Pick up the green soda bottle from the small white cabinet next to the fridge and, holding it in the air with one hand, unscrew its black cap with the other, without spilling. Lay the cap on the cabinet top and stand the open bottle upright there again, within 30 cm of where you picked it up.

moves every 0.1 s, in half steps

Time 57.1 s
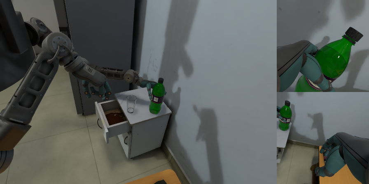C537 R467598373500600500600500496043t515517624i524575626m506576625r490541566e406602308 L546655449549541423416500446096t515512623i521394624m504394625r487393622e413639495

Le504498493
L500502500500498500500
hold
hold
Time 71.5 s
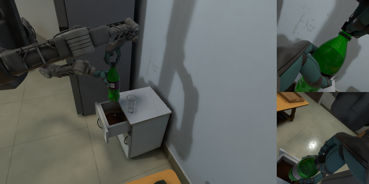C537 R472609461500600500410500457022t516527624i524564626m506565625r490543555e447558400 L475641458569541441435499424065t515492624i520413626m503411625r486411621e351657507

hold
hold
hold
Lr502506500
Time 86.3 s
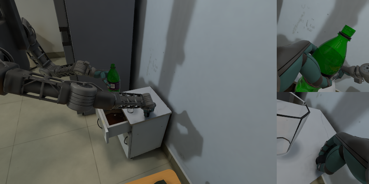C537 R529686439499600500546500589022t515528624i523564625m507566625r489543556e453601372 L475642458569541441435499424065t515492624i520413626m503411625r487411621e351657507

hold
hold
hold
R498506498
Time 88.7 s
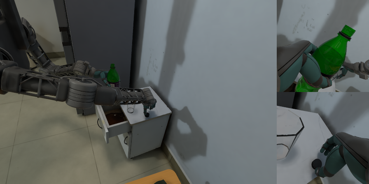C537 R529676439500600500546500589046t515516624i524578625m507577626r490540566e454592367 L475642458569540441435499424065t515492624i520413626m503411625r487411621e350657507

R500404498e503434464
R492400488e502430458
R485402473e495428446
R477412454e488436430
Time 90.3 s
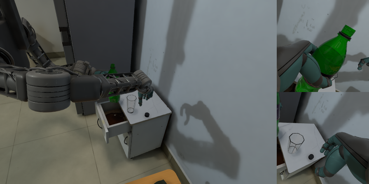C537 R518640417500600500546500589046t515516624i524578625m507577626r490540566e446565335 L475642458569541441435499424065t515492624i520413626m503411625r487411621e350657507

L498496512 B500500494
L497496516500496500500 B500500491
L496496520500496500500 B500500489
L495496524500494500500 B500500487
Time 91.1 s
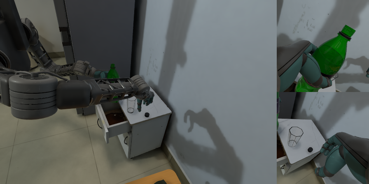C537 R517640405500600500552500585046t515516624i524578625m507577626r490540566e439565328 L475642458570540441436499424065t515492624i520413626m503411625r487411621e352657509

L490494537500492500500 B500500479
L490496541502490500500 B500500478
L490496541502490500500 B500500477
L487496542500490500500 B500500476
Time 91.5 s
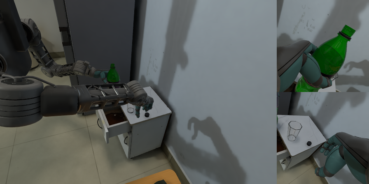C537 R515640394500600500558500582046t515516624i524578625m507577626r490540566e433565322 L475642458570541441436499424065t515492624i520413626m503411625r487411621e353657511

L489496543500490500500e478498518 B500500476
L489496543500490500500e480496518 B500500476
L489496543500490500500e478498516 B500500476
L489496543500490500500 B501500476
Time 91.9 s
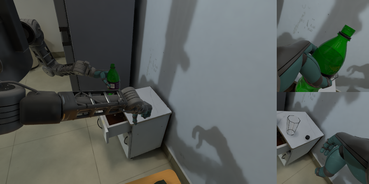C537 R512640382500600500563500577046t515516624i524578625m507577626r490540566e425565316 L474642458570541441436499423065t515492624i520413626m503411625r487411621e354656514

L490496541500492500500 B501500477
L492496537500492500500 B500500478
L490496537500492500500 B500500479
L491496535500492500500 B500500480
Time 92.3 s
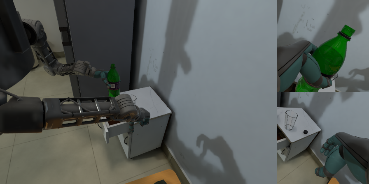C537 R509640371500600500568500573046t515516624i524578625m507577626r490540566e418565311 L475642457569541440435499424065t515492624i520413626m503411625r487411621e355656515

L491496533500492500500e483494513 B500500482
L494494529500494500500e487494514 B500500484
L495496525500494500500e488496510 B500500486
L496496522 B500500488
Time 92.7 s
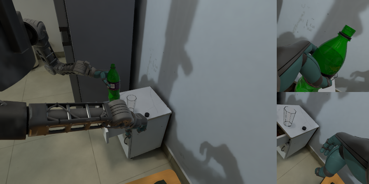C537 R506640363500600500572500570046t515516624i524578625m507577626r490540566e412565308 L475642457569541440435498424065t515492624i520413626m503411625r487411621e356655517

L497496516502496500500 B500500491
L498496512502496500500 B500500493
L500496510 B500500495
hold
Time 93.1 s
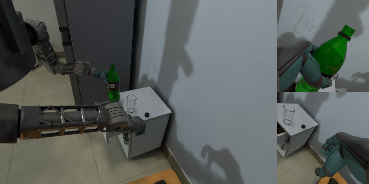C537 R505640359500600500573500568046t515516624i524578625m507577626r490540566e409565306 L475642457569541441435499424065t515492624i520413626m503411625r487411621e357655518

hold
L502496502
L507496506500494500500
L512496511500490500500
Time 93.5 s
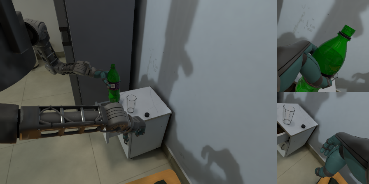C537 R505640359500600500573500568046t515516624i524578625m507577626r490540566e409565306 L475642458570541442437499423065t515492624i520413626m503411625r487411621e357655517

L520494514502486502500
L523494519502482502500
L528494522502478502500
L530496524502476502500
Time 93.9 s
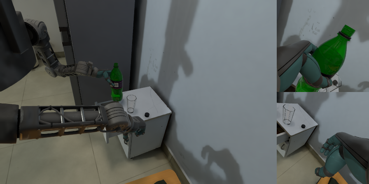C537 R505640359500600500573500568046t515516624i524578625m507577626r490540566e409565306 L480642462576543451447499415065t515492624i520413626m503411625r487411621e360657511

L534496525502474502500
L538498526502472502500e534506462
L538500526502470502500e546500477
L540500526502472502500e553496488
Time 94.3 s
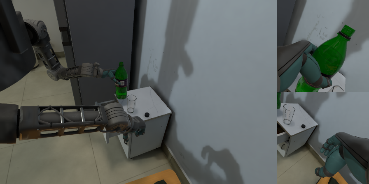C537 R505640359500600500573500568046t515516624i524578625m507577626r490540566e409565306 L487643468584544468465499406065t515492624i520413626m503411625r487411621e367658503

L542502527502474502500e551496488
L545504528502480502500e550492494
L547510528500488502500e542490502
L549514528e531492508
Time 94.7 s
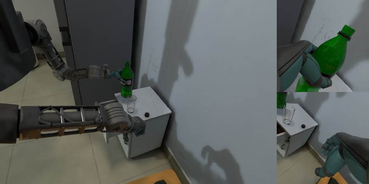C537 R505640359500600500573500568046t515516624i524578625m507577626r490540566e409565306 L497645474587546481479499402065t515492624i520413626m503411625r487411621e378657502

L542520525
L533520521
L518522512
L507518504
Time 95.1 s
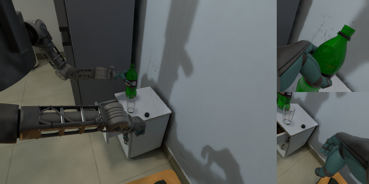C537 R505640359500600500573500568046t515516624i524578625m507577626r490540566e409565306 L504650478587546481479499402065t515492624i520413626m503411625r487411621e380656503

L502510500
hold
hold
hold
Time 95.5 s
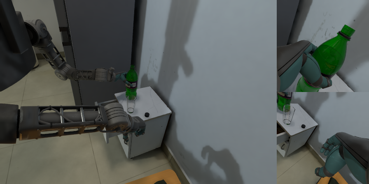C537 R505640359500600500573500568046t515516624i524578625m507577626r490540566e409565306 L504652478587546481479499402065t515492624i520413626m503411625r487411621e380656503

hold
hold
L502494500
hold
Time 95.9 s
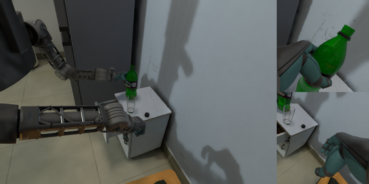C537 R505640359500600500573500568046t515516624i524578625m507577626r490540566e409565306 L504652478587546481479499402065t515492624i520413626m503411625r487411621e380656503

hold
L502496500
hold
hold
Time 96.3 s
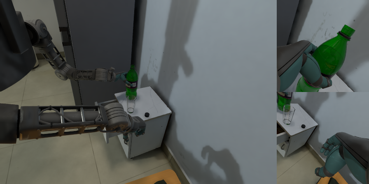C537 R505640359500600500573500568046t515516624i524578625m507577626r490540566e409565306 L504652478587546481479499402065t515492624i520413626m503411625r487411621e380656503

L502498500
L502502500
L502504500
L500504502
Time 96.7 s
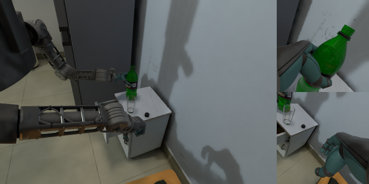C537 R505640359500600500573500568046t515516624i524578625m507577626r490540566e409565306 L504653478587546481479498402065t515492624i520413626m503411625r487411621e380656503

L500504502
L502506502
L502506500
L502504500
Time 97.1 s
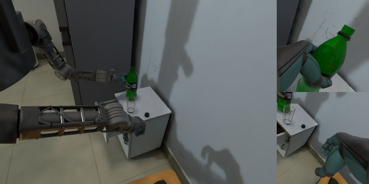C537 R505640359500600500573500568046t515516624i524578625m507577626r490540566e409565306 L504655478587546481479499402065t515492624i520413626m503411625r487411621e379656503

L500502500
L500504500
L500504500
L500506502
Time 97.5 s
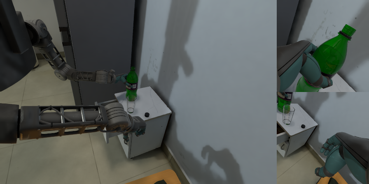C537 R505640359500600500573500568046t515516624i524578625m507577626r490540566e409565306 L505656478587545481479499402065t517492624i521413626m504411625r487411621e379656502

hold
hold
hold
L498506500t500471496i499518499r501506501
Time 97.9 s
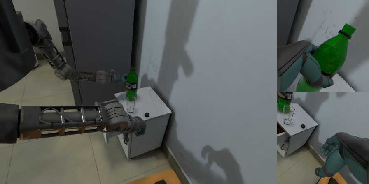C537 R505640359500600500573500568046t515516624i524578625m507577626r490540566e409565306 L505656478587546481479499402065t519492624i521413626m504412625r487412621e379656502

L498508500
L498512500t498471496
Le501498506
L498512502t497471496r500504500
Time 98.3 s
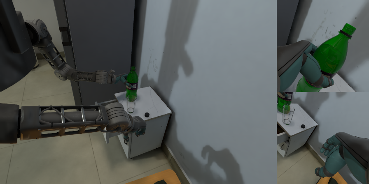C537 R505640359500600500573500568046t515516624i524578625m507577626r490540566e409565306 L505656478587545481479499402065t519493624i521413626m504412625r488412622e379656503

hold
hold
L497516504t497485499i500509500m500504500r500502500
Lt500499500i500501500m500501500r500500501
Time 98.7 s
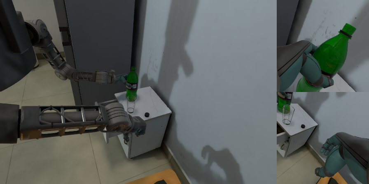C537 R505640359500600500573500568046t515516624i524578625m507577626r490540566e409565306 L505656478587545481479499402066t520493624i521413626m504412625r488412622e379656503

Lt500502500i500498500m500498500r500498500
L495512503t499502500i499496500m500495500r500496500
L495506503t497508500i500489500m500489500r500489499
Lt495516498i500483498m500483500r500484500
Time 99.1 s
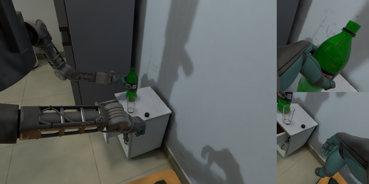C537 R505640359500600500573500568046t515516624i524578625m507577626r490540566e409565306 L504658478587546481479498402079t521501624i521407626m504406625r488406622e379656503

L497500504t494516497i500487498m500487500
L493498505t494511496m500494500
L485494505t497503499r500498499
L474486505t500497501
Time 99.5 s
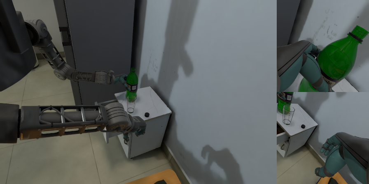C537 R505640359500600500573500568046t515516624i524578625m507577626r490540566e409565306 L503657479587546481479499402096t514517621i521394624m504394626r488394622e377656504

L462478507
L449470508500498500500t501496502
L437456508500488498500e469506500
L430446504500476498500e477508481
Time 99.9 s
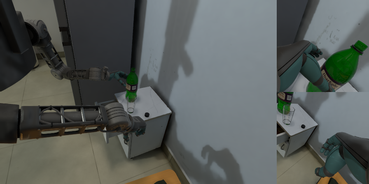C537 R505640359500600500573500568046t515516624i524578625m507577626r490540566e409565306 L492651481588546484482499402096t515513623i521394624m504394626r488393621e371657506

L433440497500472500500e495506474
L442442492500474500500e515500487
L454450495500478500500e520498490
L464462499500482500500e513500484
